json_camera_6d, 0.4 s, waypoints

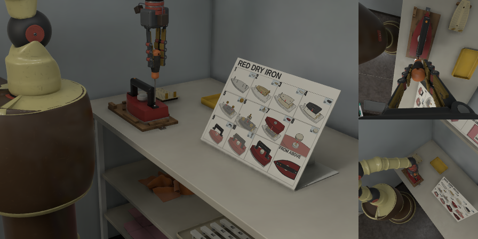R -83 -204 1766, -1 93 37, 67 -27 70, 31. Base. Camera 701, 1 -93 -37
{"arm": {"position": [-0.083, -0.204, 1.766], "rotation": [-0.746, -0.248, 0.618, 0.665, -0.270, 0.696], "gripper": 0.031}, "base": [0.000, 0.000, 0.000]}

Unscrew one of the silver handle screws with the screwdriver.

{"arm": {"position": [-0.083, -0.203, 1.771], "rotation": [-0.973, 0.083, -0.215, -0.230, -0.359, 0.905], "gripper": 0.022}, "base": [0.001, 0.000, 0.000]}
